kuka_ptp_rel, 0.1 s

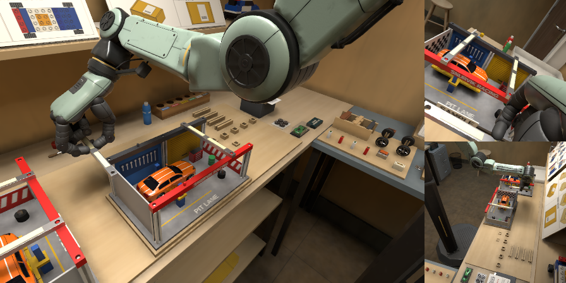R joints 43 28 63 38 -92 -80, 556 -271 954, -7 9 -99, 76 64 0, 2, tips 23 40 129, 25 68 131, 8 54 76, -14 51 67. Torso joints 843. Base. Camera 326 148 1292, -6 -82 -57, -100 2 8

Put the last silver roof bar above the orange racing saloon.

PTP_REL {A1 1.36, A2 -2.09, A3 3.75, A4 -0.08, A5 -2.79, A6 -0.33}
GRIP(0.0)
